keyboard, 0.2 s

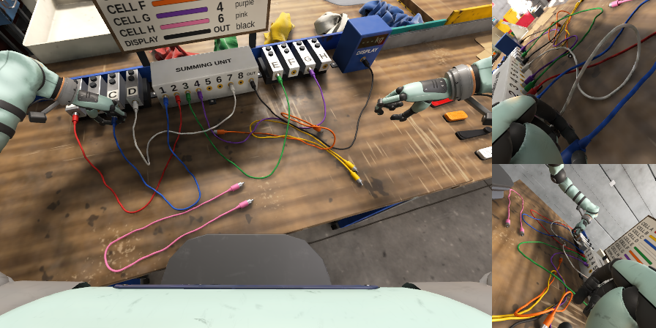R 320 383 319, -29 96 4, -94 -29 14, 14, tips 14 21 91, 14 58 92, 5 36 62. L -370 480 374, 1 100 -4, -96 0 -26, 2, tips 15 -28 90, 16 -48 92, 6 -37 52. Base. Head 0 57. Camera 526, 0 89 45, 100 0 0

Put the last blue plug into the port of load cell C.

L> a4 f4 w17 k1 l1 x2
